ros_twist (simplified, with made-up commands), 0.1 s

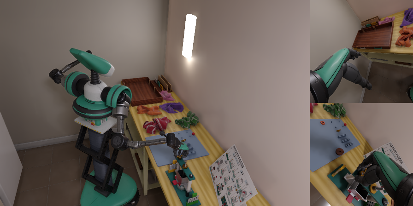R 13 -679 1042, 0 0 -100, 93 -36 0, 19, tips 17 21 124, 21 52 126, 4 58 128, -12 55 122, -28 54 110. L 395 314 1250, 0 0 -100, -100 0 0, 96, tips 15 12 123, 21 -106 124, 4 -106 125, -13 -107 122, -28 -104 102. Base. Camera -960 -1010 2044, 75 41 -52, 50 -87 4

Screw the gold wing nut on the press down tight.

right_twist: {linear: {x: 0.000, y: 0.000, z: 0.000}, angular: {x: 0.00, y: 0.00, z: 0.00}}
right_gripper: {position: 0.000}
right_thumb: {thumb_x: 0.011, thumb_y: 0.115, thumb_z: -0.035}
right_index: {index_x: -0.005, index_y: -0.054, index_z: -0.024}
right_middle: {middle_x: 0.000, middle_y: -0.027, middle_z: -0.013}
right_ring: {ring_x: 0.000, ring_y: 0.000, ring_z: 0.000}
right_little: {little_x: 0.000, little_y: 0.000, little_z: 0.000}
left_twist: {linear: {x: 0.000, y: 0.000, z: 0.000}, angular: {x: 0.00, y: 0.00, z: 0.00}}
left_gripper: {position: 0.096}
left_thumb: {thumb_x: 0.000, thumb_y: 0.000, thumb_z: 0.000}
left_index: {index_x: 0.000, index_y: 0.000, index_z: 0.000}
left_middle: {middle_x: 0.000, middle_y: 0.000, middle_z: 0.000}
left_ring: {ring_x: 0.000, ring_y: 0.000, ring_z: 0.000}
left_little: {little_x: 0.000, little_y: 0.000, little_z: 0.000}
cmd_vel: {linear: {x: 0.000, y: 0.000}, angular: {z: 0.00}}
